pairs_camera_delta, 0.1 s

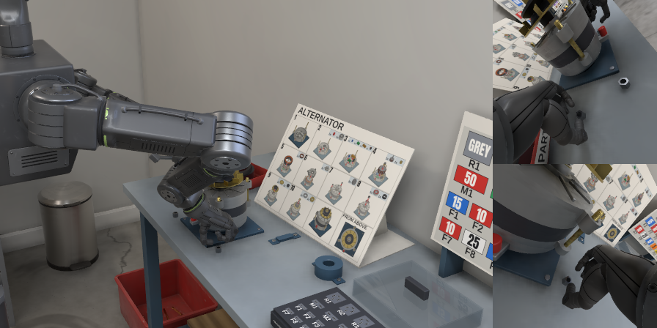R -66 195 1520, 0 92 39, 97 -9 22, 15, tips 14 20 91, 14 59 92, 5 37 63, -8 34 55, -18 33 50. L -139 98 1763, 0 92 39, -86 -20 47, 15, tips 14 -20 91, 14 -59 91, 5 -36 63, -8 -34 56, -18 -33 51. Base. Camera 795, 0 -92 -39

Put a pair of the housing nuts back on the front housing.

R: position x=+0 y=+15 z=+6 rotation rx=-0.1 ry=-0.1 rz=+0.0 grip=+1 thumb thumb_x=+0 thumb_y=+0 thumb_z=+0 index index_x=+0 index_y=+0 index_z=+0 middle middle_x=+0 middle_y=-1 middle_z=+0 ring ring_x=+0 ring_y=-1 ring_z=+0 little little_x=+0 little_y=+0 little_z=+0 | L: position x=+0 y=+13 z=+5 rotation rx=-0.1 ry=-0.3 rz=-0.6 grip=+1 thumb thumb_x=+0 thumb_y=+0 thumb_z=+0 index index_x=-1 index_y=+0 index_z=+0 middle middle_x=+0 middle_y=+0 middle_z=+0 ring ring_x=-1 ring_y=+0 ring_z=+0 little little_x=+0 little_y=+0 little_z=+0 | base forward=+0 left=+0 turn_left=+0.0
